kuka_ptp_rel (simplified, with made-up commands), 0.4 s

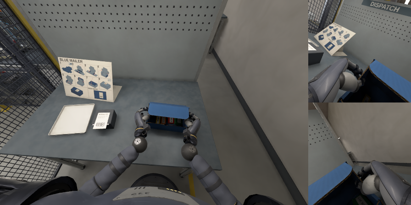R joints -12 18 -31 111 -69 -50 150, 495 -161 119, 88 36 -33, 43 -88 21, 1, tips 17 41 123, 21 61 128, 3 55 126, -13 51 121, -27 49 109. L joints -5 13 -39 105 -69 -46 147, 511 68 118, 80 -50 -33, -57 -79 -21, 2, tips 19 -40 123, 25 -60 128, 7 -54 125, -10 -43 56, -22 -41 51. Torso joints 823. Base. Head 4 51. Camera 124 5 679, 63 5 -78, 8 -100 0

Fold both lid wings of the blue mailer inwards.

R: PTP_REL {A1 -0.42, A2 0.66, A3 0.49, A4 0.32, A5 0.22, A6 0.33, A7 0.38}
R: GRIP(4.5)
R: SET_thumb({thumb_x -1.4, thumb_y -15.0, thumb_z 5.3})
R: SET_index({index_x 1.0, index_y 19.3, index_z 6.2})
R: SET_middle({middle_x -1.0, middle_y 8.9, middle_z 3.3})
R: SET_ring({ring_x -0.5, ring_y 1.8, ring_z -0.6})
R: SET_little({little_x 0.0, little_y 2.1, little_z -0.9})
L: PTP_REL {A1 -0.03, A2 -0.03, A3 -0.04, A4 0.03, A5 -0.08, A6 -0.04, A7 -0.01}
L: GRIP(0.4)
